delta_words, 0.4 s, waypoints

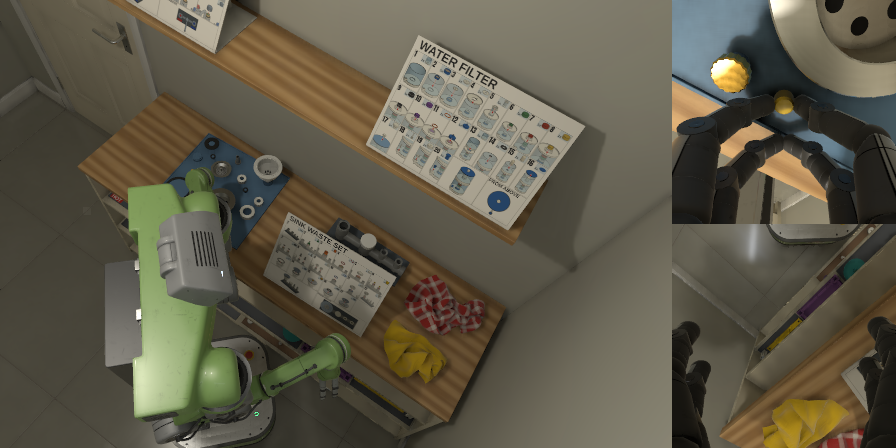R 148 1584 325, 0 100 0, -20 0 98, 126, tips 18 -74 147, 18 74 147, -18 74 147, -18 -74 147. L -284 1748 891, 1 99 -15, 100 0 7, 12, tips 19 14 147, 18 -14 146, -18 -6 147, -18 6 147. Base. Camera 1775, 10 88 46, 99 -12 0

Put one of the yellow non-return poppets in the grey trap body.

R right 0 tipaway 0i500500500m500500500 L right 16 up 33 away 5 close 12t500496499i500506498m500507497r500493497
